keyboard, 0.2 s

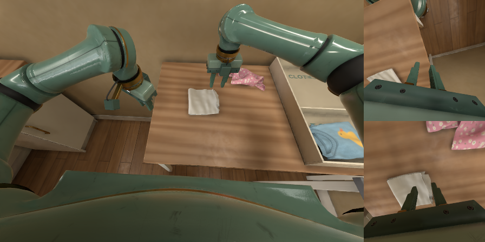R 148 387 366, 2 100 -5, 100 -2 -1, 36. L -126 361 244, 6 100 5, -83 2 55, 26. Base. Head 3 64. Camera 460, 0 90 44, 100 0 0

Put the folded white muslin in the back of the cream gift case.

R> a31 f5 s11 i1 l2 z2
